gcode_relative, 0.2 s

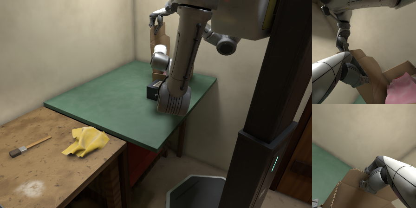R 645 -93 1106, 16 4 -99, 95 27 16, 0, tips 17 42 133, 27 54 136, 7 58 136, -11 62 130. L 543 -68 980, 55 -50 -67, -50 45 -74, 0, tips 17 -44 135, 18 -54 135, 7 -47 73, -11 -44 64. Base. Camera -305 725 1350, 65 -58 -50, -65 -76 3

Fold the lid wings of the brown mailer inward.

T2 G91 G1 X-4.6 Y7.5 Z0.3 A0.0 B0.0 C0.0 S0.2
T2 M100 (thumb) 0.0 2.0 1.0
T2 M100 (index) 0.0 -1.0 1.0
T2 M100 (middle) 0.0 0.1 -0.9
T2 M100 (ring) 0.0 0.0 -1.2
